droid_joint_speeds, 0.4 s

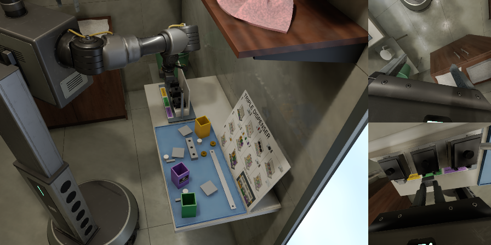R joints 81 31 -115 85 -55 -2 13, 540 -250 955, 1 10 -100, -75 -66 -7, 19. L joints 125 36 -126 98 -72 25 147, 541 331 1260, 0 0 -100, 0 100 0, 110. Torso joints 935. Camera -493 -888 1941, 62 32 -72, 47 -88 1

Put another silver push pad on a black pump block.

[-0.04, 0.03, 0.01, 0.02, 0.08, -0.06, -0.03, 0.92, -0.01, 0.00, -0.01, -0.02, 0.00, 0.00, -0.02, 0.00, 0.000]
